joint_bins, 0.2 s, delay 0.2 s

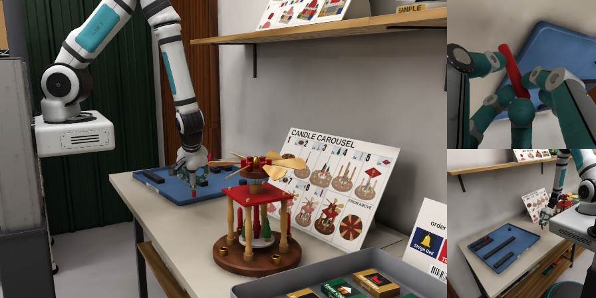R joints 24 34 135 69 34 -158, 424 -18 113, 19 49 -85, 32 79 53, 43, tips 0 -39 147, 12 -3 146, 17 23 147, 13 -17 93, -14 -3 146. Torso joints 816. Base. Camera -14 -1262 506, 39 89 -22, 91 -41 -2

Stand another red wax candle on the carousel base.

160 127 129 130 127 123 69 128 128 128 128 128 128 128 128 128 128 128 128 128 128 128 128 128 128 128
